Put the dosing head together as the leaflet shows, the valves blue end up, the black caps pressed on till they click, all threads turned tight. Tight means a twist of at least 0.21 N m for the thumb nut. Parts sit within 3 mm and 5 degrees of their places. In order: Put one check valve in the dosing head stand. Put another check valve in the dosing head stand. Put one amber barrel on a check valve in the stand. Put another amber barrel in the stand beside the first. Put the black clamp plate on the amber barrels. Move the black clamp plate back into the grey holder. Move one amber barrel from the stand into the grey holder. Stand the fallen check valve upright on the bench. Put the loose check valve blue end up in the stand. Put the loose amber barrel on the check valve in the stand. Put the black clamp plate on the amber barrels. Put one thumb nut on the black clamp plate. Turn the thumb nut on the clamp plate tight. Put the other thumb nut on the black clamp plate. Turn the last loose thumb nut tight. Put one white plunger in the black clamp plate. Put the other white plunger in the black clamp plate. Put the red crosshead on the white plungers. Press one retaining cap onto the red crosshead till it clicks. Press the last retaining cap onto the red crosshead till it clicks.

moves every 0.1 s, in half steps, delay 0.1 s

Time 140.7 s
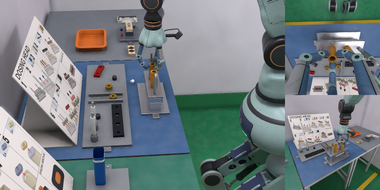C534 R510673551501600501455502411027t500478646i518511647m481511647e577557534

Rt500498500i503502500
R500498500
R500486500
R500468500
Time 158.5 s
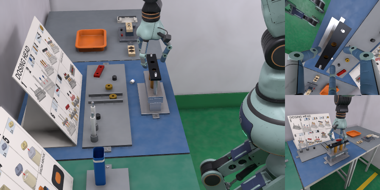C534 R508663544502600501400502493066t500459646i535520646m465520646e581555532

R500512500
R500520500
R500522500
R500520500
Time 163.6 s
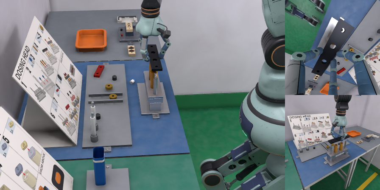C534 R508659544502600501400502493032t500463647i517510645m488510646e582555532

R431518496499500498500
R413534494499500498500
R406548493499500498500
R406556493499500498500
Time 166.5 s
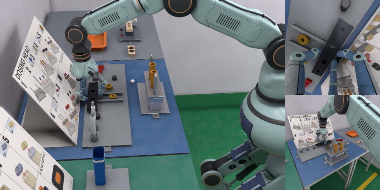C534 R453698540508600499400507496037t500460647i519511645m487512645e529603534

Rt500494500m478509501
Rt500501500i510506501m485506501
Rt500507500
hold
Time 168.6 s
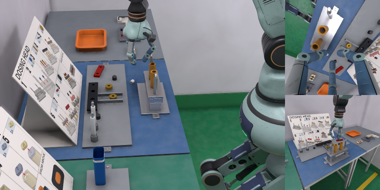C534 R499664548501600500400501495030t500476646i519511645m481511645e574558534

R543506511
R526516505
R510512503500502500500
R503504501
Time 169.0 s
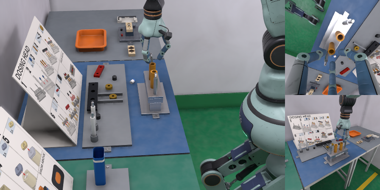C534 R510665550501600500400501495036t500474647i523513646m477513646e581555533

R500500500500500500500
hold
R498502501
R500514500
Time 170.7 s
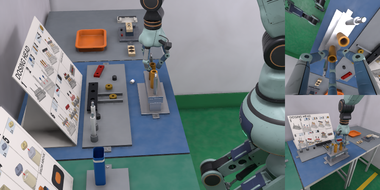C534 R510673550502600501400502496026t500480647i518511646m482511646e577557534

Ri496497500m504497500
Rt500503498i497498498m504498498
Rt500507496i492495495m509495495
Rt500511494i487492492m513492492
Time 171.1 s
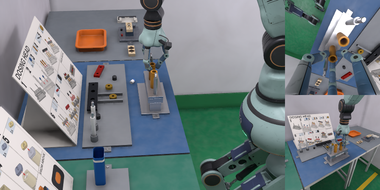C534 R510673551502600501400502496021t500483647i516509647m484509647e577557534

hold
hold
R500482500
R496466495
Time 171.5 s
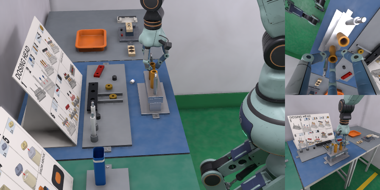C534 R510673550502600501400502496019t500484646i516509646m485509646e577557534

R476468477
R455480458501500502500
R438504443
R431528435
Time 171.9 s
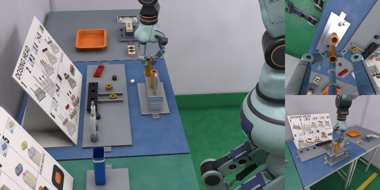C534 R505667546501600501400501496019t500484646i516509646m485509646e577557533

R429544436
R431550437499500503500
R444550447
R454550456
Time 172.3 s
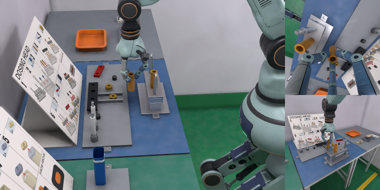C534 R490675532501600502400501496019t500484646i516509646m485509646e563565530

R467542472
R483534485
R493526494
R497518499
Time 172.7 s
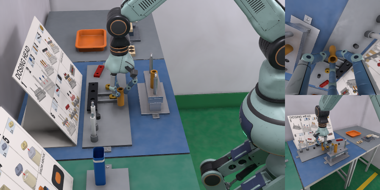C534 R483684525501600501400501496019t500484646i516509646m485509646e553571527

R500510500
hold
hold
R500502500
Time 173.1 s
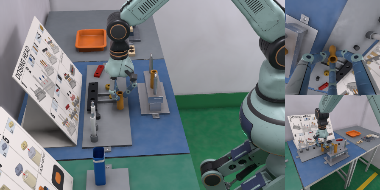C534 R482687525500600501400500496019t500484646i516509646m485509646e552572527

R500506500
R500508500
R500508500499500503500
R501506502
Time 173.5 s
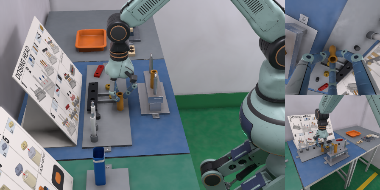C534 R482688525500600501400500496019t500484646i516509646m485509646e552573527

R501504502t500508497i490495496m509495496
Rt500503499i497498499m503498499
R500500500499500498500t500499500i501500500m499500500
Rt500497500i503501500m497501500
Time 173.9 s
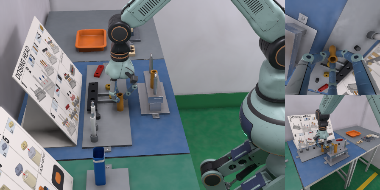C534 R482689525499600500400499496020t500483646i516509646m484509646e552573527

Rt500495500i504502500m496502500
Rt500492500i506503500m494503500
Rt500494500i504502500m496502500
Rt500497500i502501500
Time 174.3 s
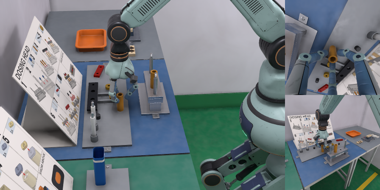C534 R482689525500600500400500496032t500476646i521512646m479512646e552573527

hold
hold
R499478498
R499456503498504501500t500504500i496498500m503498500
R504452516493520503500t500503499i496498499m504498499
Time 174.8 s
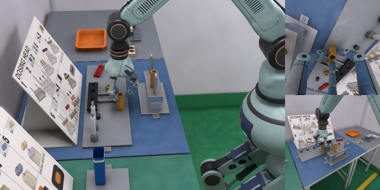C534 R482686525499600500400499496034t500475646i522512646m478512646e552572527

R508460529485540506500t500503500i497499500m503499500
R511474543479552506500t500503499i496498499m504498499
R510484552476556505500t500501501i500500501m500500501
R512490556475558502500t500503499i496498498m504498498
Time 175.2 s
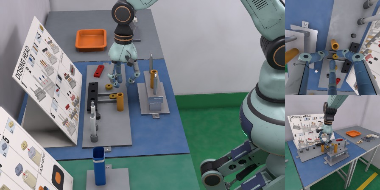C534 R484678532493599489404497528025t500479646i518510646m482510646e559567532

R514496557474558500500t500499500i501500500m499500500
R512498556471556499500i501501501m499501501
R513500558471556497500t500499501
R514504557472554494500t500500501
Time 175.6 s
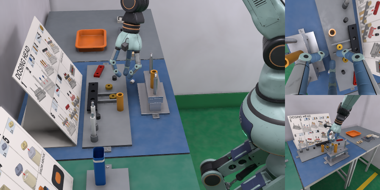C534 R486677544485595473425507566026t500479646i518510646m482510646e562565539

R514508557468554491500
R512510556468552489500
R512514556467552488500
R511518554466550486500
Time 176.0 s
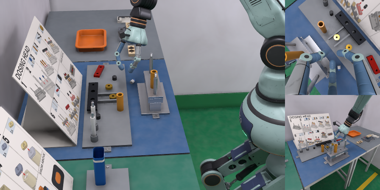C534 R489678556477588459459530586027t500479647i518511647m482511647e562567547

R513522553464550485500
R511526549465548482500
R512532547463546478500
R509540539461544477500
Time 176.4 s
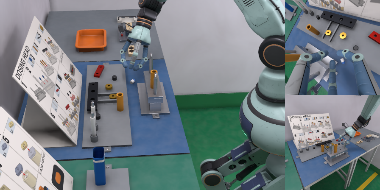C534 R491683567470578446497556583027t500479647i518511647m482511647e558573558

R506544532463540478500
R506540519468532480500
R504532509476524484500
R502518504488514492500
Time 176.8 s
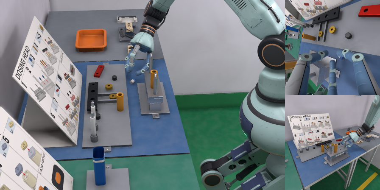C534 R493692572465568435528574561027t500479647i518511647m482511647e554583569

R500506500
hold
hold
R500508500500498500500
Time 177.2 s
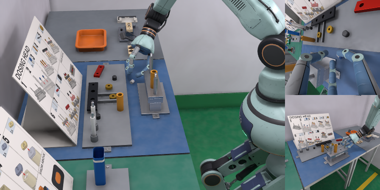C534 R493693572464566434532575558027t500479647i518511647m482511647e553585571

R500516500
R500522500498498501500
R499524498
R500520500500498500500
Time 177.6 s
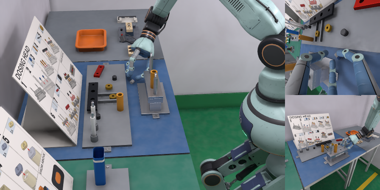C534 R493697572465566433531576558027t500479647i518511647m482511647e551587573

R500516500
R500512500
R500510500t500505500i495497500m505497500
R500506500
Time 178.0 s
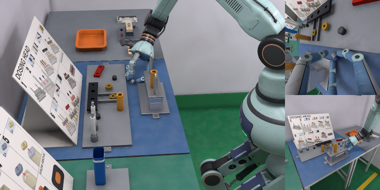C534 R493700572465566433531575558026t500479647i518511647m482511647e550590574

R500504500t500506500i495497500m505497500
Rt500506500i495497500m505497500
R500502500t500503498i495497497m505497497
Rt500505497i491495495m509495495
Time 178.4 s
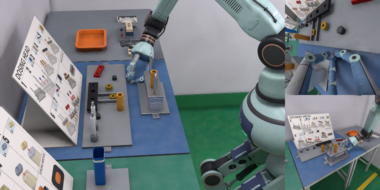C534 R493701572465566433531575558013t500487647i513507647m486507648e550590574

Rt500507495i487493492m513493492
hold
hold
R500494500512500493500t500502499m513496493
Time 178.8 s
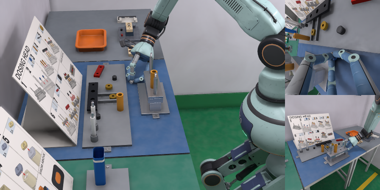C534 R493701572465566433531575558006t500492643i512503645m488504645e549591574

R500488500525500488500i487497493
R502486506529500486500m513497493
R505488511528500484500i487498494
R505488517528500484500
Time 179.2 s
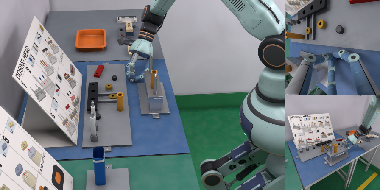C534 R493699573472579446537561570006t500492643i512503645m488504645e551584569

R506488519530500484500
R508490520530500484500
R508492520528500484500
R506496521528500484500
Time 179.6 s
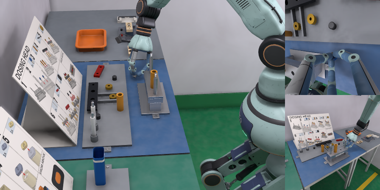C534 R495697578482592465543540581006t500492643i512503645m488504645e554578562

R506498519530500484500
R504498516530500484500
R503500514530500484500i487499494m513498494
R503500507530500484500
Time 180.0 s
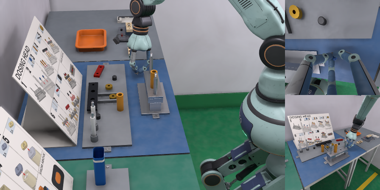C534 R497697583494599485546516587006t500492643i512503645m488504645e554576557

R500500500526500485500t500501500
R499500498518500491500
Rm514498493
hold
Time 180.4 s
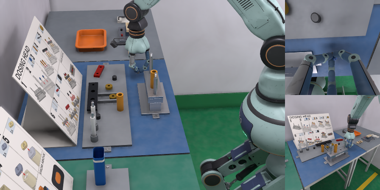C534 R497697584502600501547498588006t500492643i512503645m488504645e552576552

Ri486499493
R500500500502500499500
R498504496510500494500
R498506494521500487500
